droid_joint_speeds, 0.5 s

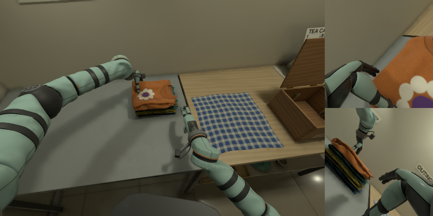R joints 15 17 -42 112 -18 -54 66, 473 -27 80, 61 17 -78, 75 21 63, 81, tips 13 -11 103, 18 89 104, 3 90 105. L joints 67 42 -64 62 73 -58 64, 665 215 78, -4 -14 -99, -99 -10 5, 81, tips 13 7 104, 18 -87 105, 3 -87 105. Torso joints 275. Base. Head 8 46. Camera 120 12 596, 62 10 -78, 14 -99 -1

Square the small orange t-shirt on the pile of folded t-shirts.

[0.00, 0.00, 0.00, 0.00, 0.00, 0.00, 0.00, 0.00, 0.000, 0.000, 0.000, 0.000, 0.000, 0.000, 0.000, 0.000, 0.000, -0.04, 0.05, 0.00, 0.13, -0.11, 0.03, 0.11, 0.24, 0.000, -0.002, -0.003, -0.001, 0.013, 0.000, 0.000, 0.013, -0.002, 0.000, 0.000, 0.000, 0.000, 0.00, 0.00]
